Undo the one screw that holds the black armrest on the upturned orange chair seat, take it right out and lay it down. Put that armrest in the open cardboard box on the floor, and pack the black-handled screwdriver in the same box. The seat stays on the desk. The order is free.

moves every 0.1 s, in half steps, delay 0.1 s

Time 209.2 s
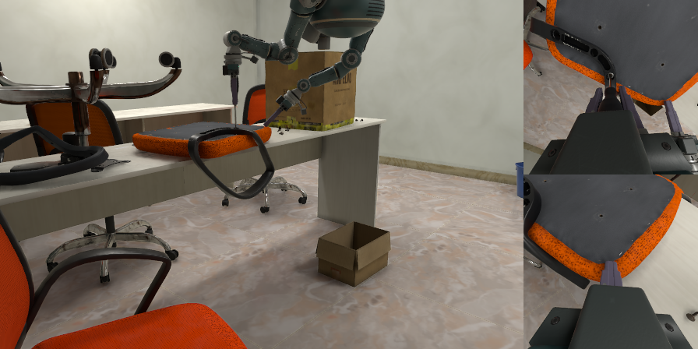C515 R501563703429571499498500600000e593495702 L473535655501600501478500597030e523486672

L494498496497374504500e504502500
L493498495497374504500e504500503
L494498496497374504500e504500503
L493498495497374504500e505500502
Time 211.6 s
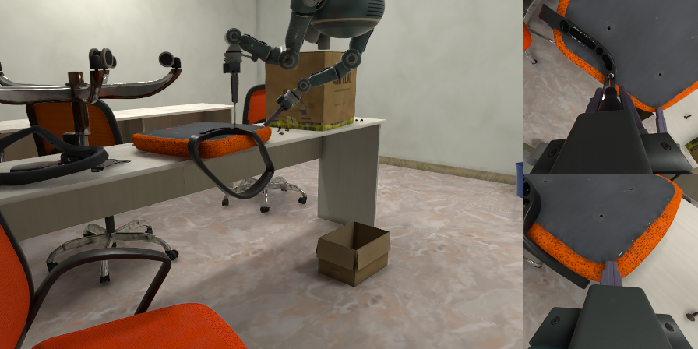C515 R501563703429571499498500600000e593494702 L473533654500600499503501600030e525491663

L497498499500630500500e498500501
L496498497498630501500e500500500
L496498497498628501500e500500500
L498498496500628500500e500500500
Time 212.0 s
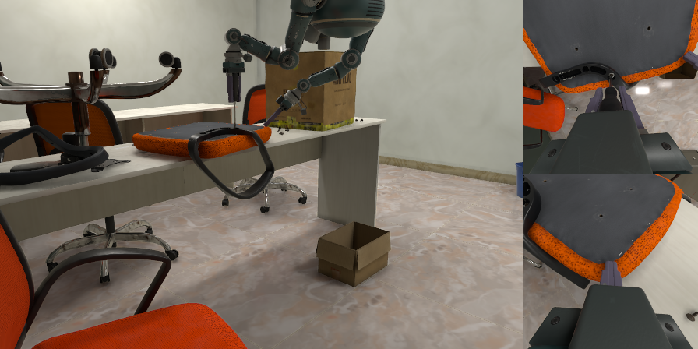C515 R501563703429571499498500600000e593495702 L473533654499600500580501561030e524491663

L499498498499630498500e498500501
L497498499498630501500e500500500
L497500499498626501500e500500500
L498502501500602500500e503502496
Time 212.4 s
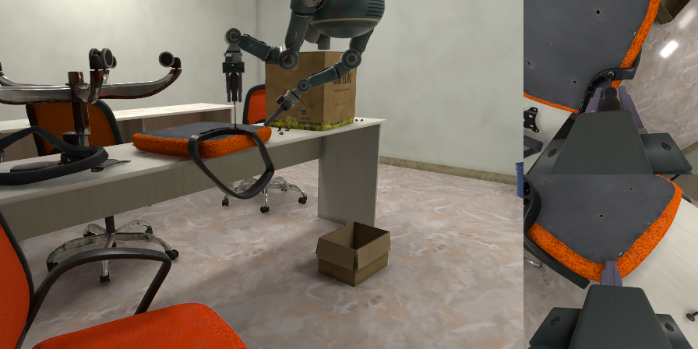C515 R501563703429571499498500600000e593495702 L473533654500600500597500476030e524491663

L501504502500572500500
L500504500500538500500
hold
L494500496
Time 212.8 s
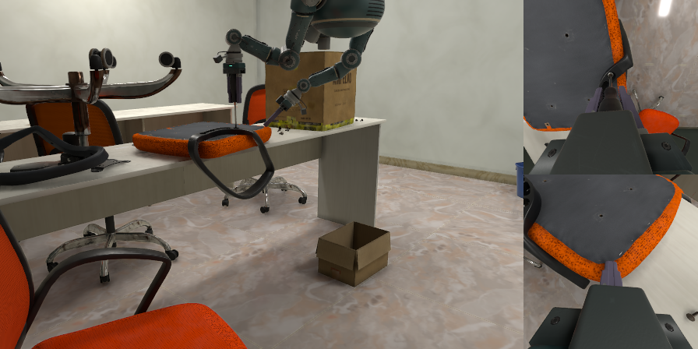C515 R501563703429571499498500600000e593495702 L473534654500600500578500437030e525492661

L493500495
L492500493
L492500493
L492500493
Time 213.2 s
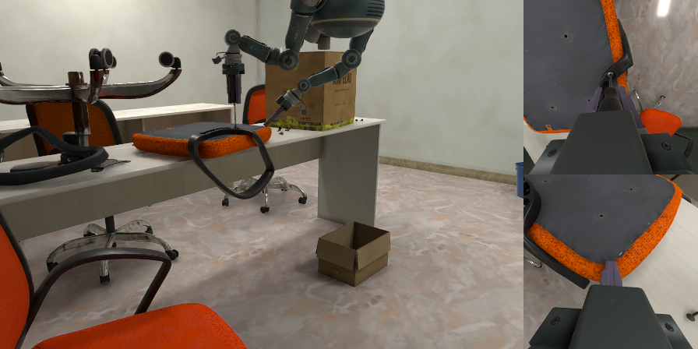C515 R501563703429571499498500600000e593495702 L473534654501600501578500437030e524492660

hold
hold
L498500496496486504500e507496514
L499500498496468504500
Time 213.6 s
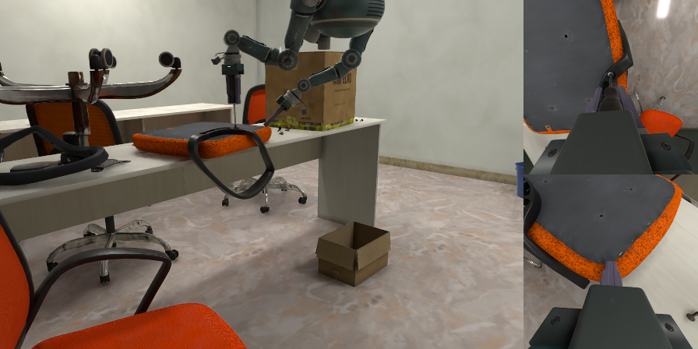C515 R501563703429571499498500600000e593495702 L472535654501600501578500438030e524492661

L499500498496430502500
L496498497498398501500
L496498497498378501500
L497498499499374503500
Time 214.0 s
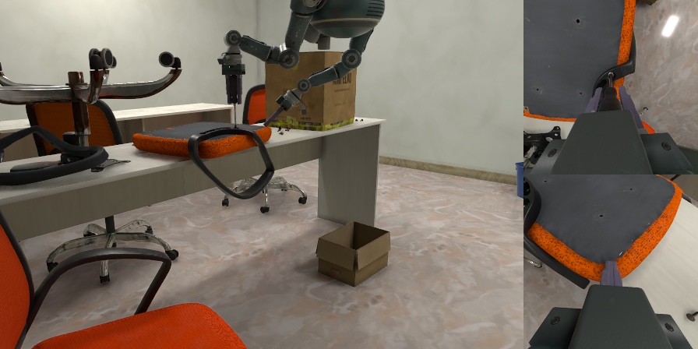C515 R501563703429571499498500600000e593495702 L473535654501600500599499485030e524489668

L497498499499374503500e499480530
L497498499499372503500e502492513
L495498498499374503500e501500502
L495498498499374503500e502502499
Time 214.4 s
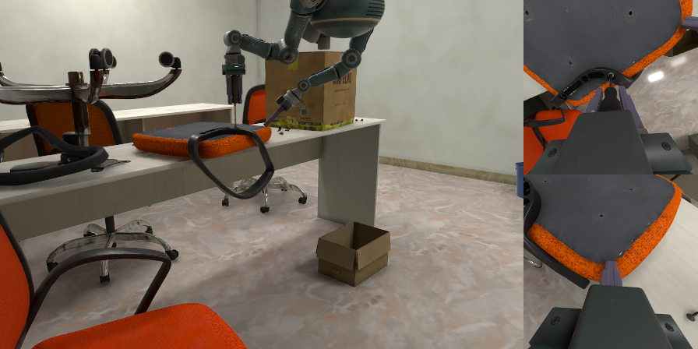C515 R501563703429571499498500600000e593495702 L473535654501600500576500565030e524486671

L495498498499372503500e502502499
L495498498500372504500e504500500
L495498498500374504500e504500503
L493498499497374504500e504498503
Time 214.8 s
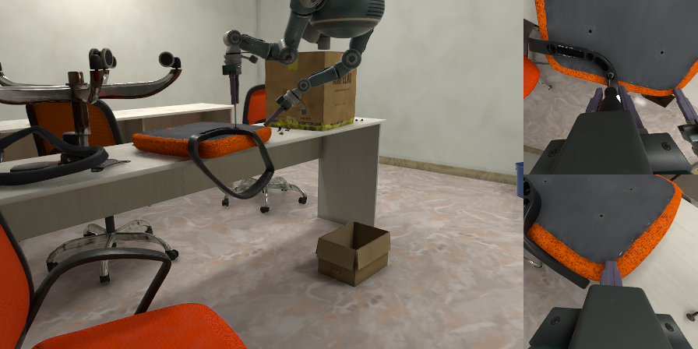C515 R501563703429571499498500600000e593494702 L473535654501600500500500600030e524486672

L492498497497372504500e502500499
L492498497497374504500e504502498
L493498495497374504500e503502501
L493498495497374504500e504500503
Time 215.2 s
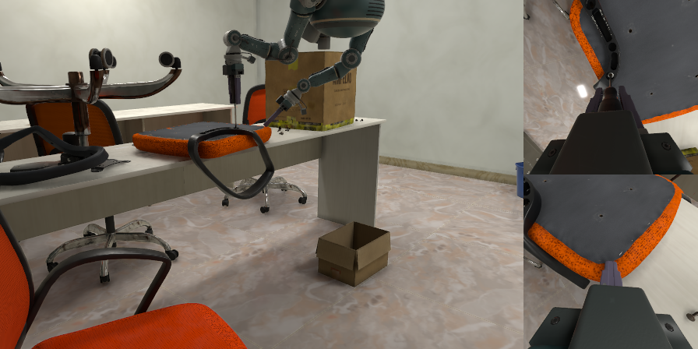C515 R501563703429571499498500600000e593495702 L473535655501600501424501565030e523486672

L493498495497372504500e504500503
L493498495497372504500e505500502
L493498495496372502500e504500503
L495498494496374502500e504500503
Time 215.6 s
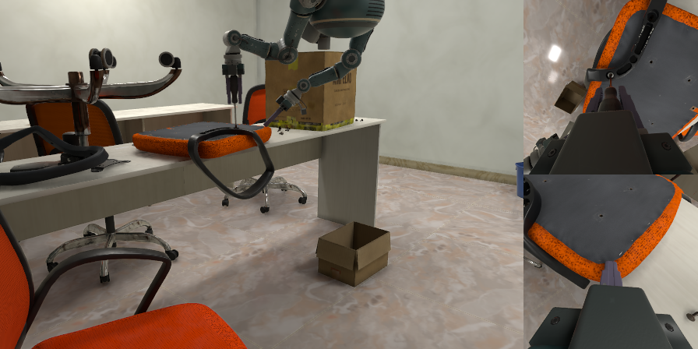C515 R501563703429571499498500600000e593494702 L473535655501600501401501484030e523486672

L495498494496374502500e504500503
L496496493495386503500e505500502
L496492496496448502500e504502496
L496486496496522502500e503510487
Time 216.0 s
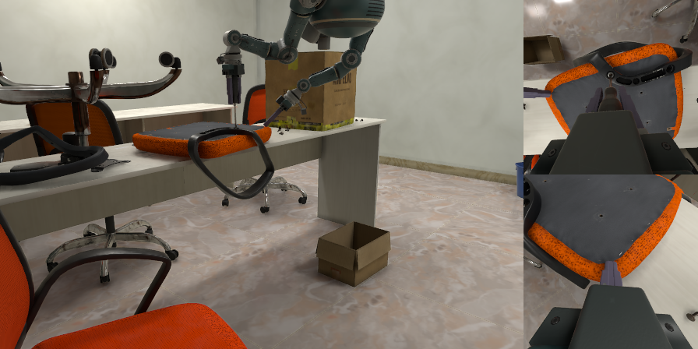C515 R501563703429571499498500600000e593494702 L473535655500600501443501418030e523486672

L498486496498584501500e503518474
L499494498498612501500e503526461
L499498498500626500500
L498500501499628498500e500518464
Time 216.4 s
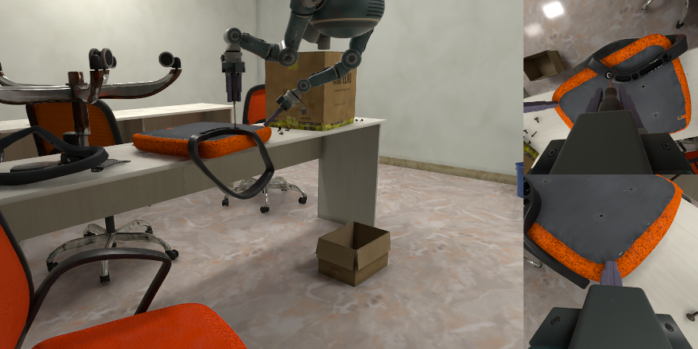C515 R501563703429571499498500600000e593495702 L472533654499600499407499462030e524490665

L498498501499630498500e500508482
L498498501500630500500e500502496
L499498498500628500500e500500500
L499500498500628500500e500500500
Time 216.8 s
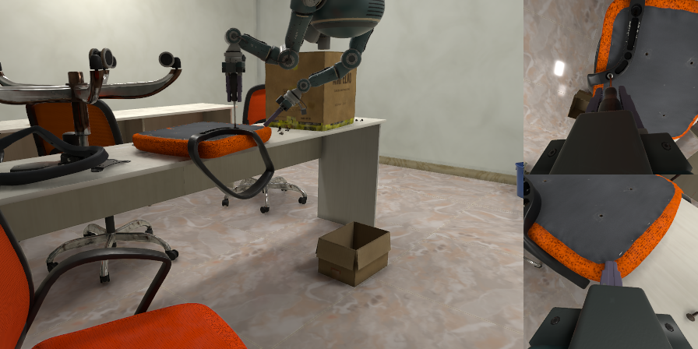C515 R501563703429571499498500600000e593494702 L473533654499600500412500547030e524491663

L499500498499630498500e500500500
L499498498499630498500e498500501
L496498497500630500500e499500503
L496498497500628500500e501500502
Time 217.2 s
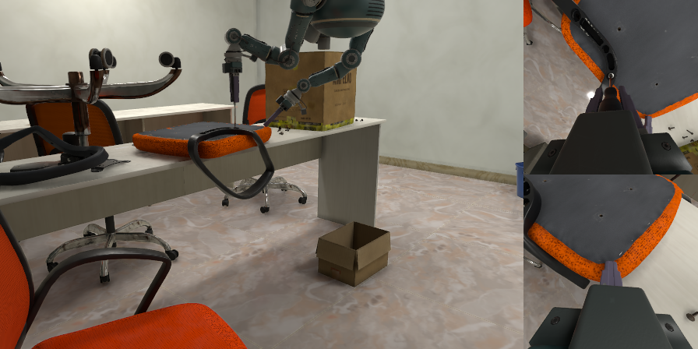C515 R501563703429571499498500600000e593495702 L473533654500600500481500598030e524491663

L497498499498630501500e500500500
L499498498498630501500e502500499
L498498496500630500500e500500500
L496498497500630500500e498498501
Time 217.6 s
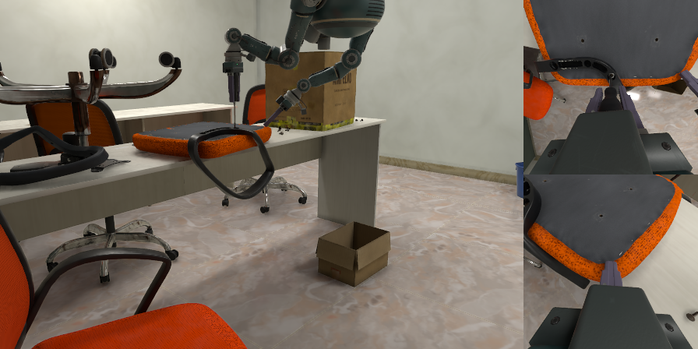C515 R501563703429571499498500600000e593494702 L473533654500600500564501577030e524491663

L496498497500630500500e498500501
L497500499498630501500e500500500
L497498499498630501500e500500500
L497498499500626500500e500500500
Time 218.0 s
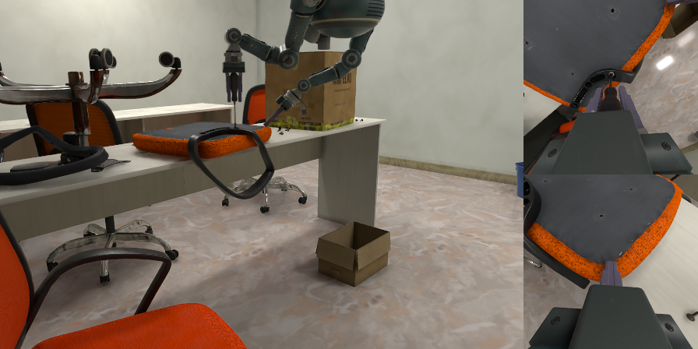C515 R501563703429571499498500600000e593494702 L473533654500600500600500499030e524491663

L498500501500602500500e501502497
L499504503500572500500
L500504500498538501500
L498504496500514500500
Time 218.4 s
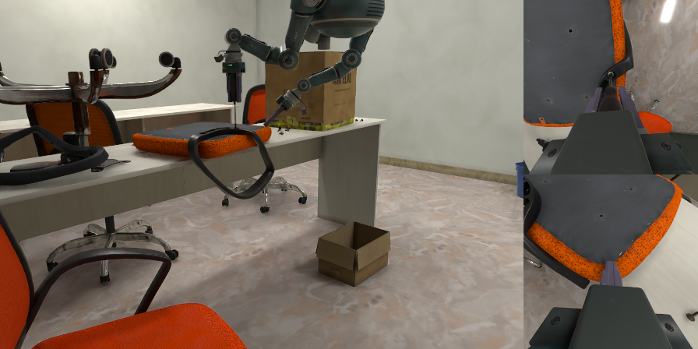C515 R501563703429571499498500600000e593495702 L473533655500600500580500439030e525492661

L496502496
L493500495500500500500
L492500493
L492500493
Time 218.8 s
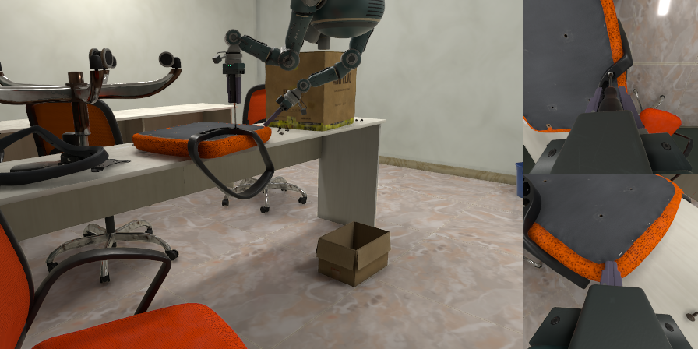C515 R501563703429571499498500600000e593495702 L473534654500600500578500437030e524492661

L492500493
hold
hold
L497500495497486504500e507496514
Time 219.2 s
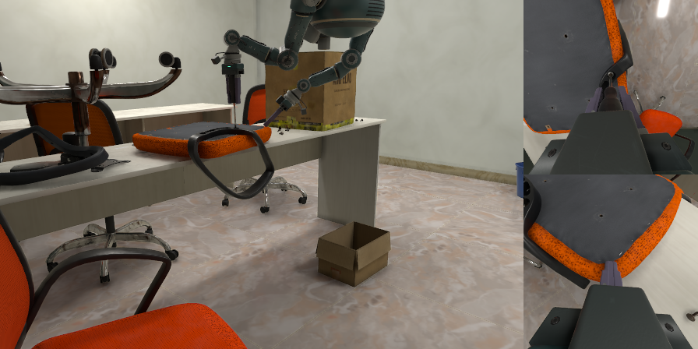C515 R501563703429571499498500600000e593495702 L472534654501600501578500437030e523492660

L499500498497466504500
L500500500496430502500
L497498499496398502500
L497498499498378501500
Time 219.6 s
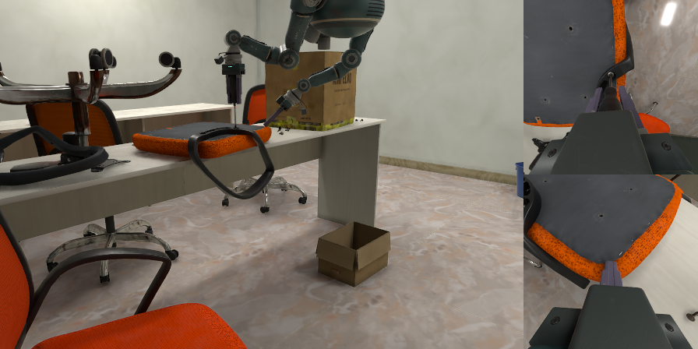C515 R501563703429571499498500600000e593495702 L473535654500600500594500465030e524489666

L498498496499374503500
L496498497501372502500e500482527
L497498499501374502500e501494511
L496498500499372503500e503500501
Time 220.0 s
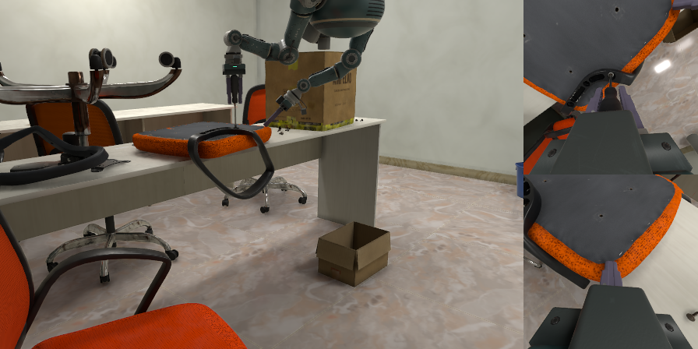C515 R501563703429571499498500600000e593494702 L473535654501600500588499548030e524486672

L496498500499374503500e504502498
L495498498499372503500e503502496
L495498498499374503500e501502497
L493498499499374503500e503502501
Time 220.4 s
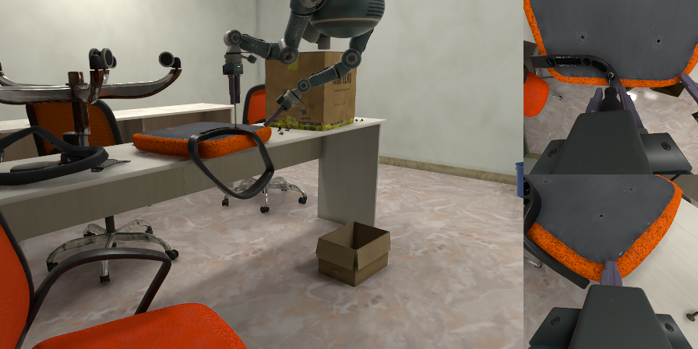C515 R501563703429571499498500600000e593494702 L473534654501600500520500598030e524486671

L493498499497374504500e504500503
L492498497497372504500e502498504
L492498497497374504500e504498503
L494498496497372504500e504500503
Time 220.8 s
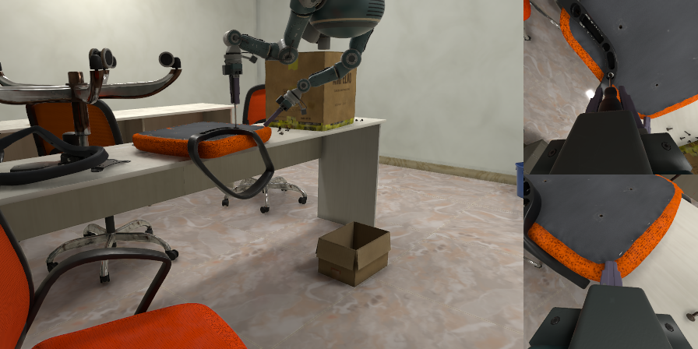C515 R501563703429571499498500600000e593494702 L473534655502600500439501579030e523486672

L494498496497372504500e504500503
L493498495497372504500e504500503
L493498495497374504500e504498503
L493498495497374504500e504500503
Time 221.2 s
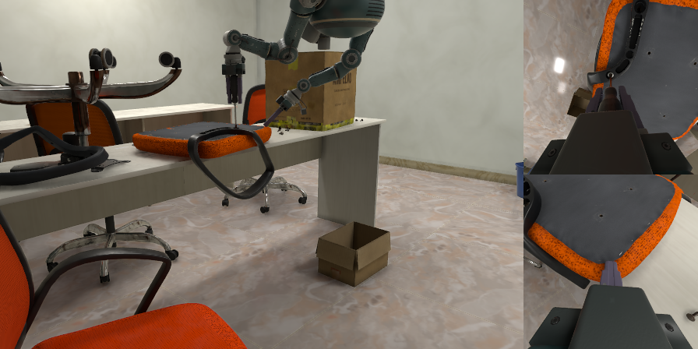C515 R501563703429571499498500600000e593494702 L473534655501600501400501505030e523485672

L495498494496372502500e504500503
L495498494496372502500e503500501
L495496494496384502500e503500501
L495492494496448502500e503504496
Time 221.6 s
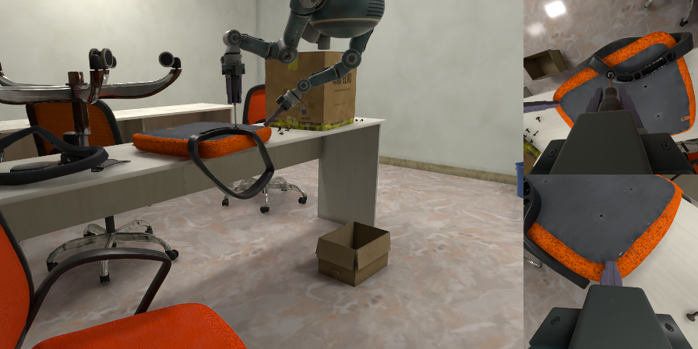C515 R501563703429571499498500600000e593494702 L473534655500600501431501427030e523485672

L496486496496522502500e503510487
L499488498498584501500e505518473
L500494500500614500500e503524461
L499498498500626500500
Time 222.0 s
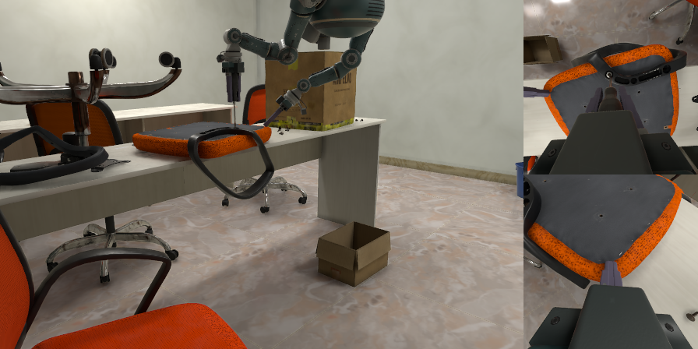C515 R501563703429571499498500600000e593494702 L472533654499600500418499443030e524488668

L498498501499628498500e500520464
L500498500499628498500e500510482
L500498500500628500500e500502496
L499500498500628500500e502500499
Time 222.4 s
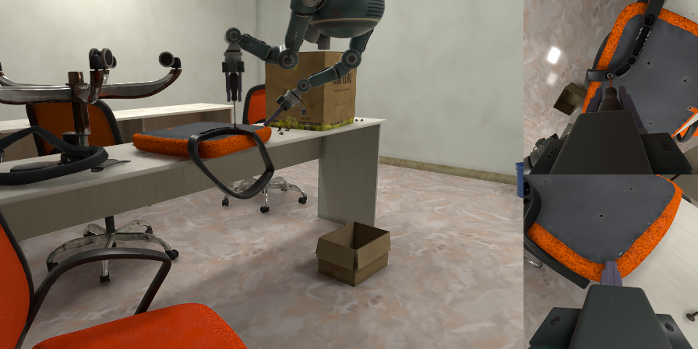C515 R501563703429571499498500600000e593494702 L473532655500600499404500527030e524491663

L499500498500628500500e500500500
L496498497500630500500e498500501
L498498496500630500500e499500503
L498498496498630501500e501500502
